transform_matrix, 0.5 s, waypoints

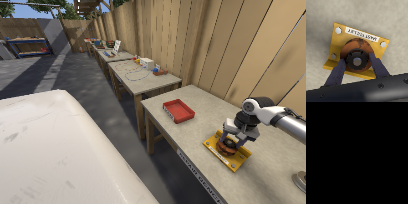R 698 -10 86, 0 -1 -100, -26 97 0, 56. Base. Camera 233 61 537, 58 56 -59, 69 -72 0
matrix: -0.965 -0.261 -0.004 0.698 -0.261 0.965 -0.006 -0.010 0.006 -0.004 -1.000 0.086; gripper: 0.056
base: 0.000 0.000 0.000

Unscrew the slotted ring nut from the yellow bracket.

matrix: -0.670 0.742 0.000 0.698 0.742 0.670 -0.005 -0.010 -0.004 -0.003 -1.000 0.086
